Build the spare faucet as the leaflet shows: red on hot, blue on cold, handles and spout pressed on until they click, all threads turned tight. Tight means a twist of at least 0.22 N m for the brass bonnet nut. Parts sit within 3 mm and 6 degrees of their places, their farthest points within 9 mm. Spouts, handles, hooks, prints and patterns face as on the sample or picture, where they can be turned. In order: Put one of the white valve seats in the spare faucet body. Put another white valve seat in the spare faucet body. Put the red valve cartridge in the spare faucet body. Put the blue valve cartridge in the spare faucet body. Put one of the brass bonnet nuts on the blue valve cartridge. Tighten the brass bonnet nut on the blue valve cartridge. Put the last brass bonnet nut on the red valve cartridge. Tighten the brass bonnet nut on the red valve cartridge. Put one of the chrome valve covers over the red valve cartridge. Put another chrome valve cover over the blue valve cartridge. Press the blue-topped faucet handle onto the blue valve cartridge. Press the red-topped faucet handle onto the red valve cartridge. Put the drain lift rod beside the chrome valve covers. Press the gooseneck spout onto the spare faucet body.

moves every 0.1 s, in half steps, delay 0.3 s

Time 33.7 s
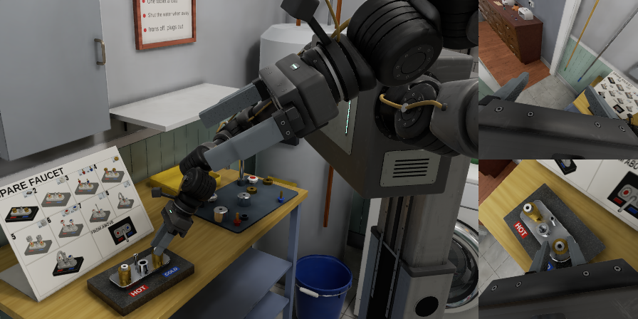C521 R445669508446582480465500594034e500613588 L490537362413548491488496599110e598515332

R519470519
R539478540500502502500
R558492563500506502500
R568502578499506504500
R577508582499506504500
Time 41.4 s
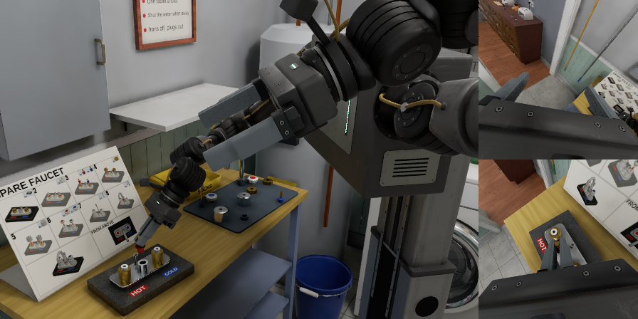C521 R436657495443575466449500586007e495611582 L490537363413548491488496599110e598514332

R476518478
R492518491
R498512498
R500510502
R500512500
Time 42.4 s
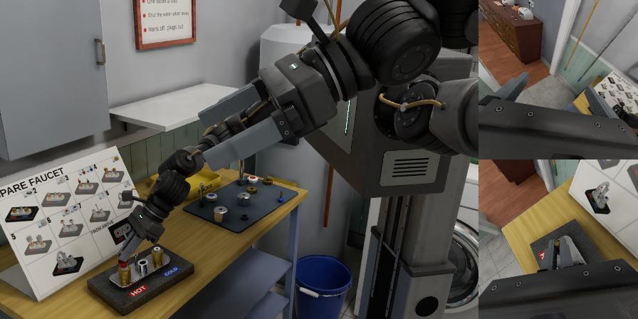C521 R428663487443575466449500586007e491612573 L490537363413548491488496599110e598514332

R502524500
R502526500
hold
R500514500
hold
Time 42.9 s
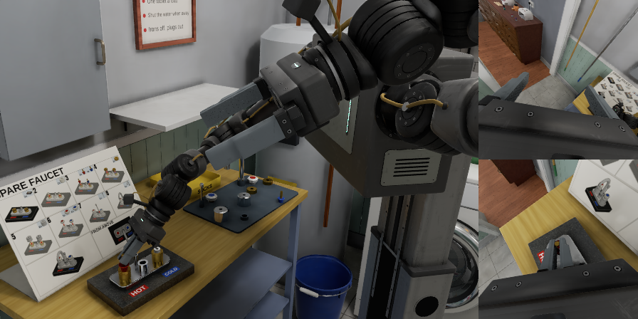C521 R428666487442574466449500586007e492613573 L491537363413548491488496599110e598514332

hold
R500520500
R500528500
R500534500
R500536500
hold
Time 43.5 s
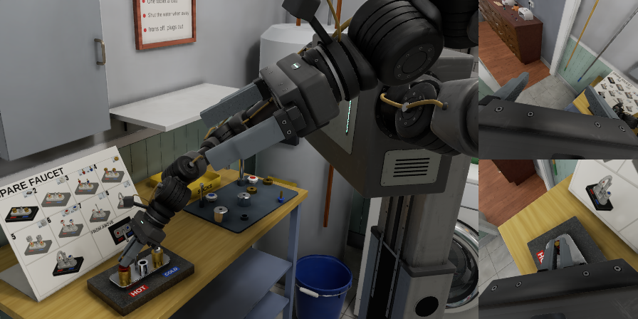C521 R428667487442574466449500586007e492613574 L491537363413548491488496599110e598514332

hold
R500524500
R500516500
R500508500
R500502500
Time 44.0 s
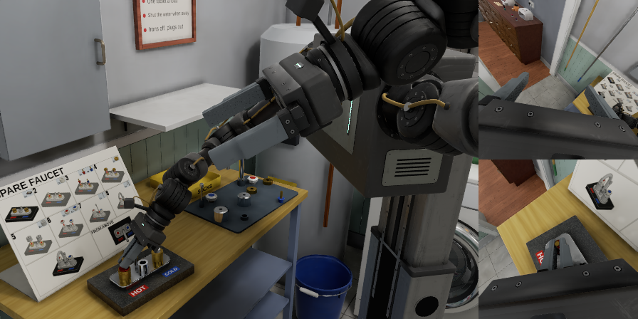C521 R428668487442574466450500586007e493613573 L491537363413548491488496599110e598514332

R500500500
hold
hold
R500500500502500500517
hold
hold
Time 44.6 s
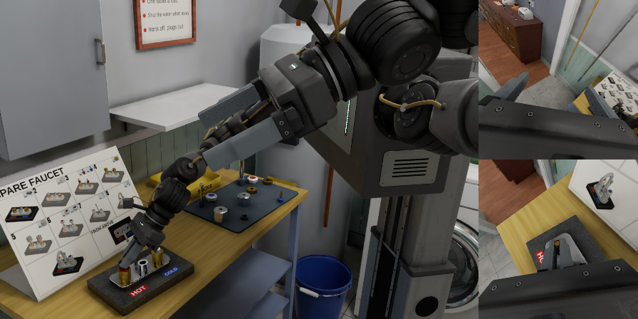C521 R428668487443575466449500586007e492613573 L490537363413548491488496599110e598514332

hold
hold
hold
R514492510500502500508
R528484522500504500500
R547478549500508500500
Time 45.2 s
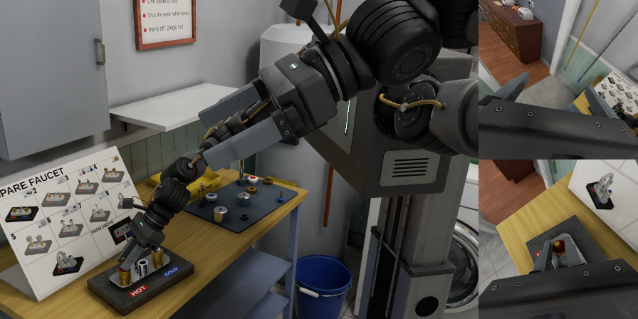C521 R428668487443575467449499586024e492613573 L490537363413548491488496599110e598514332

R561476573498512500500
R569484592500514500500
R568494600500512500500
R563500605500512500500e563484595
R563502605500514500500
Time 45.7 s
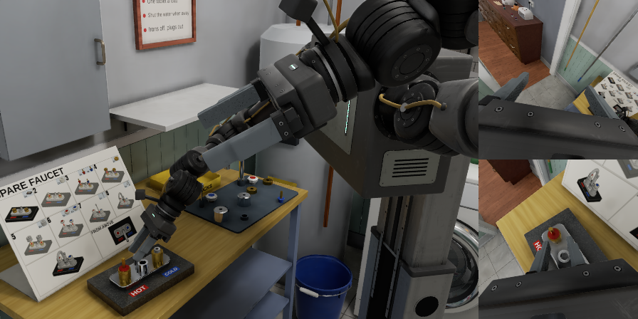C521 R436664496441575470454500589032e497613582 L490538362413548491488496599110e598514332

R563504605500514500500
R563504605500514500500
R565504605500514500500
R565502607500514500500
R565502605500514500500
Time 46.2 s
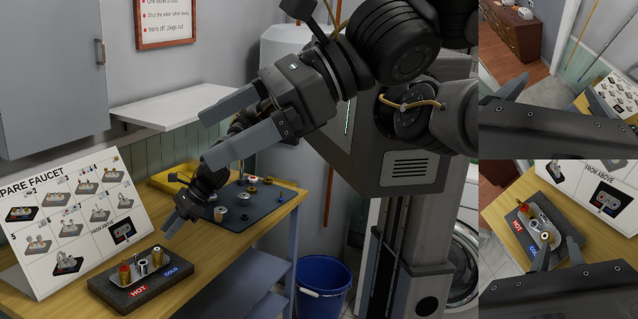C521 R452663521438575476464500593032e512608605 L490537363413548491488496599110e598515332

R566502602500514500500
R568504600500514500500
R572504599500514502500
R573504595500514502500
R577504592502514500500
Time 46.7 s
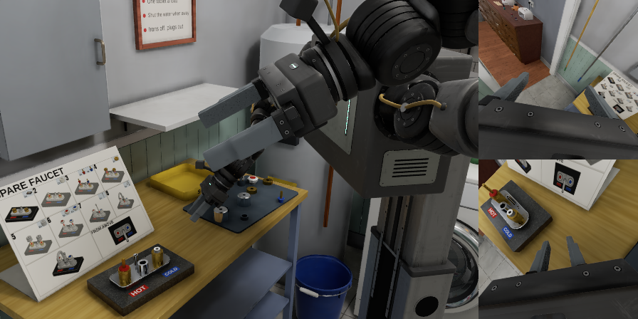C521 R468664546437576483475500597032e529597624 L490537363413548491488496599110e598515332

R581504592502516500500
R584506589500516500500
R586506587500516502500
R588506584500514502500
R593508581500514500500
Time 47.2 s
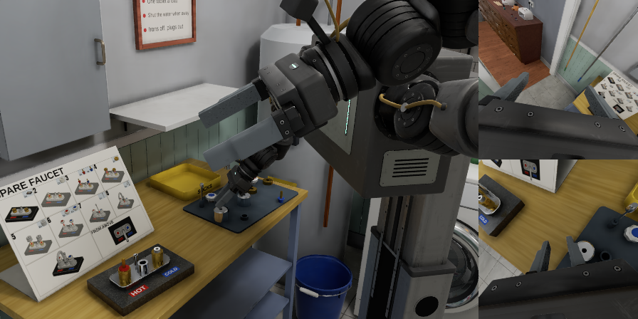C521 R487665570435576491486500599032e543584634 L490537363413548491488496599110e598515332

R592508577500514500500
R596508573502516500500
R599508570502516500500
R601508568500514502500
R603508566500514502500
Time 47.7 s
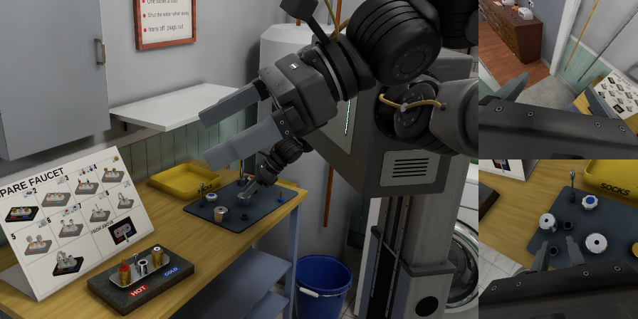C521 R509666590434575498498501600032e550574638 L490537363413548491488496599110e598515332

R602510564500514500500
R597508558502514500500
R576506544502510500500
R552504530500508500500
R525504516500504500500
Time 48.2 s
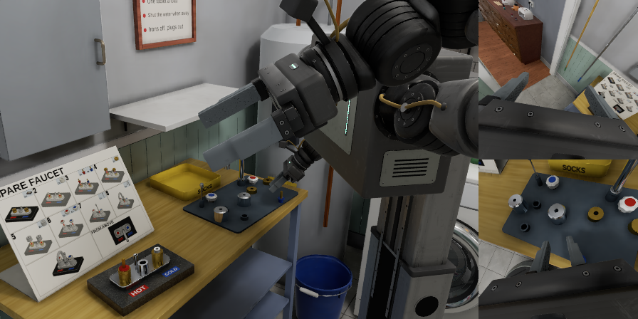C521 R534668607434575507511500599032e560573638 L490537363413548491488496599110e598515332

hold
R500500500
hold
hold
hold
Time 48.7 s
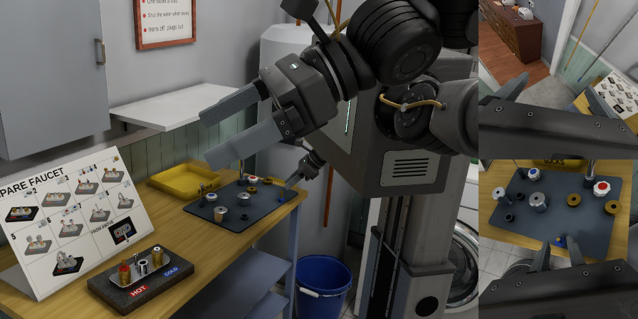C521 R546669614435575510516500599032e566574637 L490537363413548491488496599110e598514332

R494508501
R486518502
R476536502
R472548503
R480546503
R492532501
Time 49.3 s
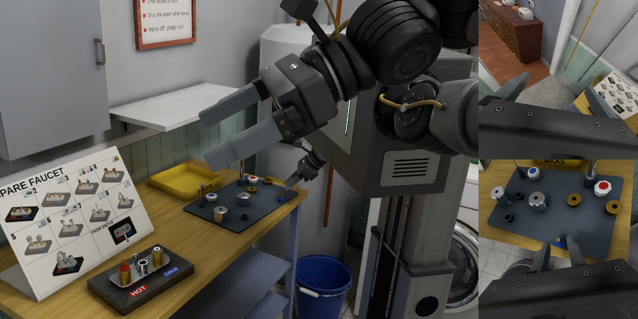C521 R545671614435575510516500599032e565574637 L490537363413548491488496599110e598514332

R498516500
hold
hold
hold
R500500500500500498468
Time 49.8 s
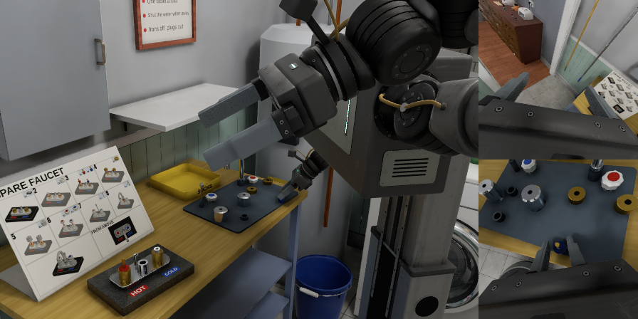C521 R541680614435575510516500599032e566579635 L490537363413548491488496599110e598514332

hold
hold
hold
hold
hold
hold
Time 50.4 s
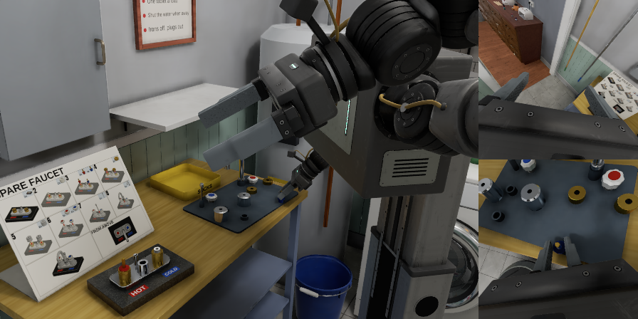C521 R541680614435576510516500599017e565579636 L490537363413548491488496599110e598514332

hold
R500484500
R497468496
R482460479500496500500
R462464454500490502500
R439472429500486502500
R427480415500484500500
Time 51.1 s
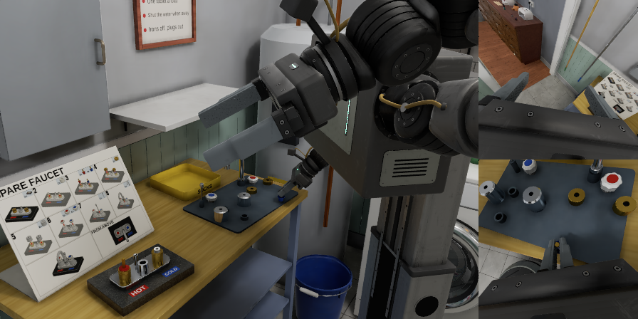C521 R541677614436576510516500599008e564577636 L490537363413548491488496599110e598514332

R421484408500482500500
R421484408498480500500
R421484406498480500500
R423486406498480500500
R423486406500480500500
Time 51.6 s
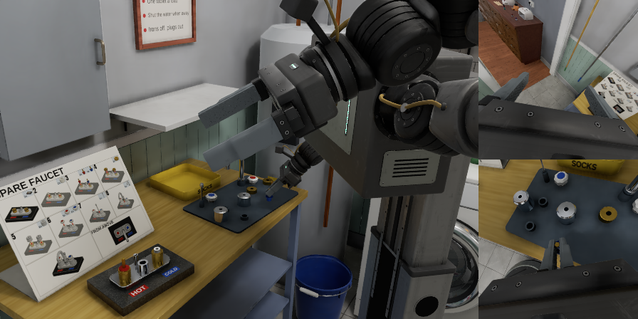C521 R527670598435576504505499600008e560577637 L490537363413548491488496599110e598514332

R421484406500480500500
R421484406500482500500
R421484406498482500500
R423486408498480500500
R423484408498480500500
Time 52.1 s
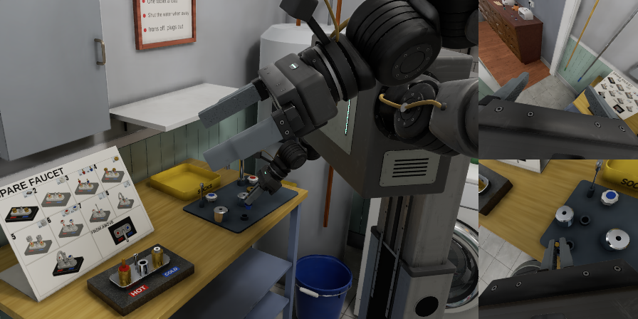C521 R507667575435576493489499599008e555585634 L490537363413548491488496599110e598514332

R423486408500482498500
R423484408500482498500
R423484406500480500500
R425486405498480500500
R425486405498480498500
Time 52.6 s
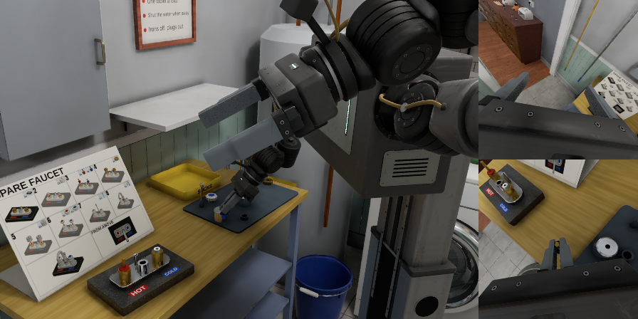C521 R488663552437576483473500596008e545597627 L490537363413548491488496599110e598514332

R426486409500482498500
R426486413500482498500e379492444
R431488416500482498500
R446490434500486498500
R466494455500490498500
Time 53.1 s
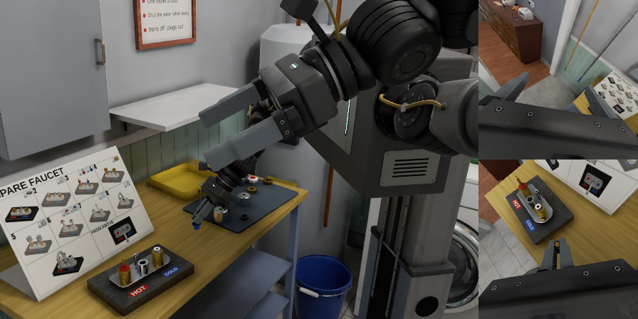C521 R469659529440575473458500591008e522602617 L490537363413548491488496599110e598514332

R484496476
hold
hold
hold
hold
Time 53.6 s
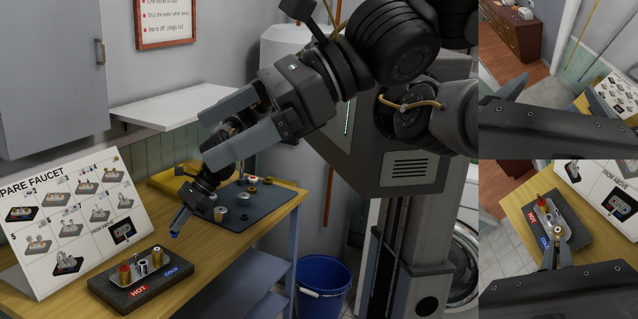C521 R457657514444576467449500586008e504601606 L490538362413548491488496599110e598514332

hold
R500500500
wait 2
R489502494
R475502486
R455504475
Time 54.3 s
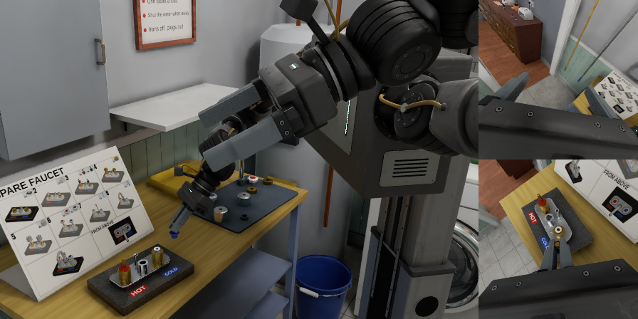C521 R457657514444576466449500586008e504601606 L490537363413548491488496599110e598515332

R444506467502498500500
R453514472
R471518483
R489516494
R498510498
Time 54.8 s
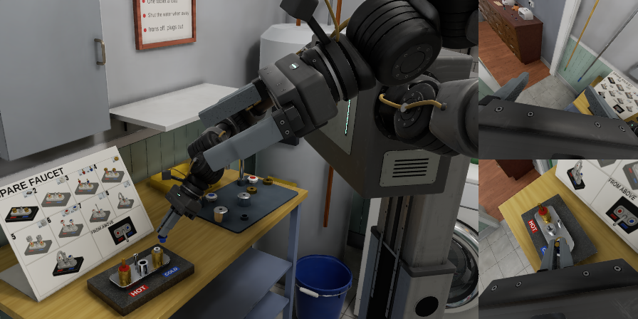C521 R448658509444576466448500586008e499602600 L490537363413548491488496599110e598514332

R502510502
R500512500
R500516500
R500516500
R502520502
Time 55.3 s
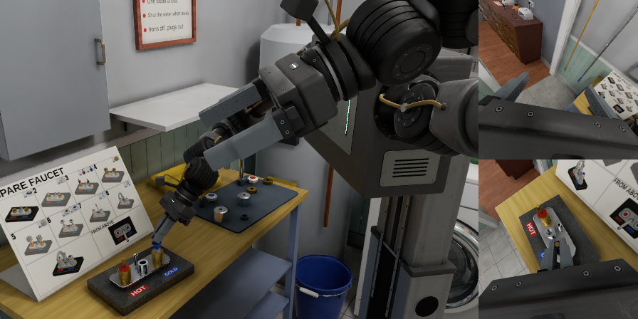C521 R445662508444576467448500586008e498604597 L490537363413548491488496599110e598514332

R502524502
R502524500500500500500
R500524500
R500524500
hold
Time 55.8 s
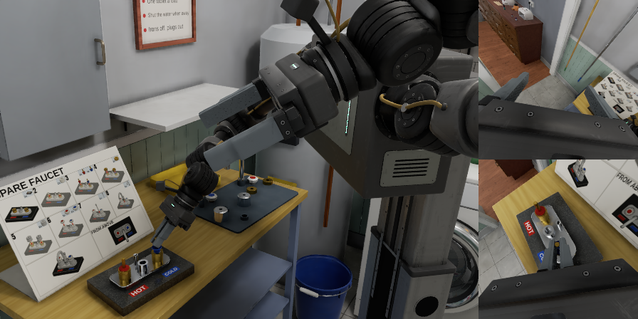C521 R445665507443575466449500586008e499606597 L490537363413548491488496599110e598514332

hold
R500520500
R500528500
R500534500
R500536500
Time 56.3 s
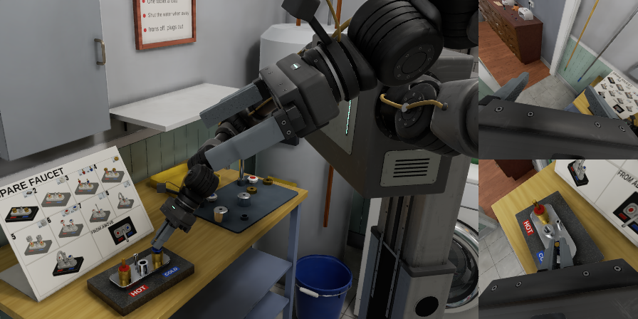C521 R445667508443575466449500586008e500606597 L491537363413548491488496599110e598515332

hold
hold
R500524500
R500516500
R500508500
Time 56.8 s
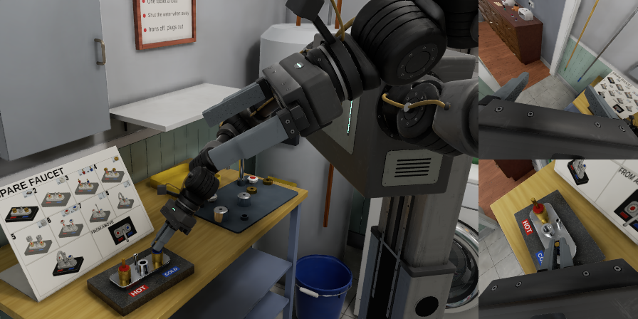C521 R445668508443574466449500586008e501607596 L491537363413548491488496599110e598515332

R500502500
R500500500
hold
hold
R500500500500500500517
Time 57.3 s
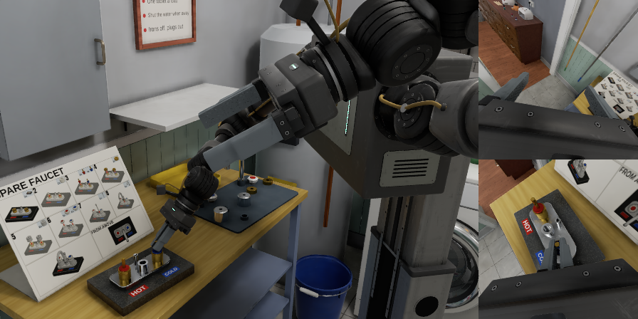C521 R445668507444575466448500586008e501607597 L490537363413548491488496599110e598515332

hold
hold
hold
hold
hold
R513500516502502498533
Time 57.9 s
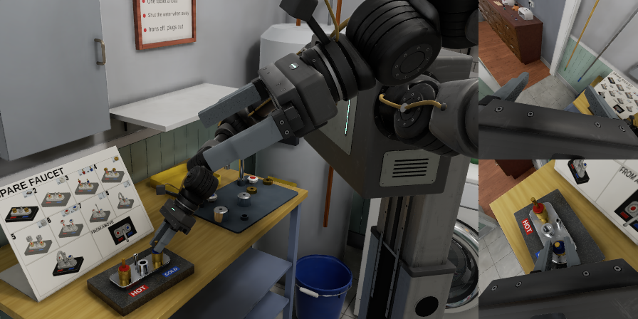C521 R445668507444576466448500586025e500607596 L490537363413548491488496599110e598514332

R526500534501504494500
R549500561502508489500
R565500582502510487500
R576500599504512487500
R578500602504512485500
R580500600504512485500
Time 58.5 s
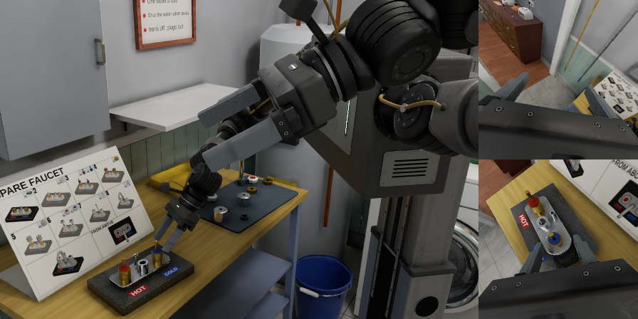C521 R450668513446578469451501587058e503605601 L490538362413548491488496599110e598515332

R580500600504512485500
R580500600504512485500
R580498600504512485500
R580500600504512485500
R580500602505514483500
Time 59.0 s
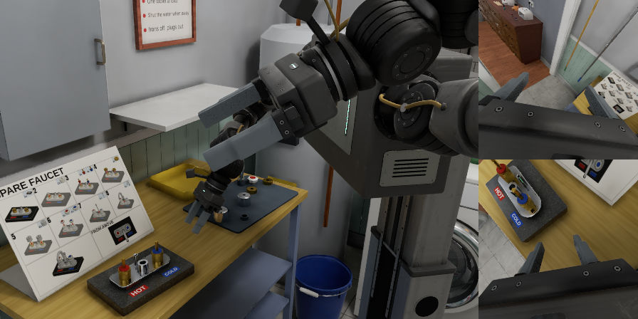C521 R471668540453585477461504592058e518590623 L490537363413548491488496599110e598515332

R578502602505514483500
R576504603504512485500
R573512605504512485500
R568516610504512485500
R560516613504512485500
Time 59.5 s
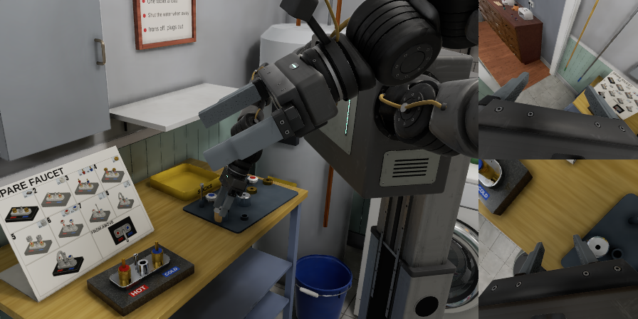C521 R489667563462591484472505596058e527575633 L490537363413548491488496599110e598515332

R554516614504512485500
R552514615504512485500
R550514615504512485500
R549512619506512485500
R549512617506514485500
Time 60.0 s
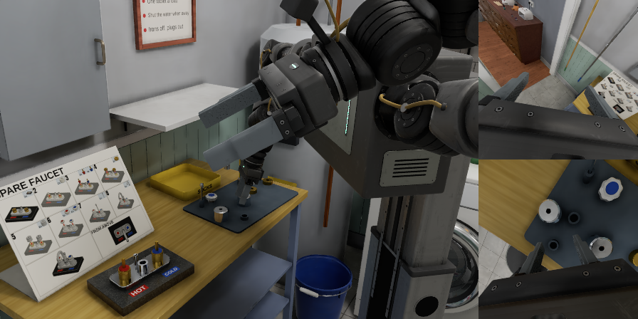C521 R505671590472596490482505598058e535556639 L490537363413548491488496599110e598515332

R549512617504514485500
R549512617504512485500
R551512617504512485500
R549512617506512485500
R548510616506512485500
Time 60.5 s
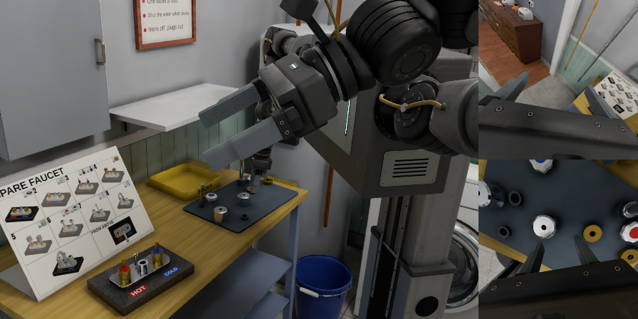C521 R519674621485599495495504600058e536544640 L490537363413548491488496599110e598515332

R545510608504512485500
R537508587502510489500
R526506558503506491500
R513504530
hold
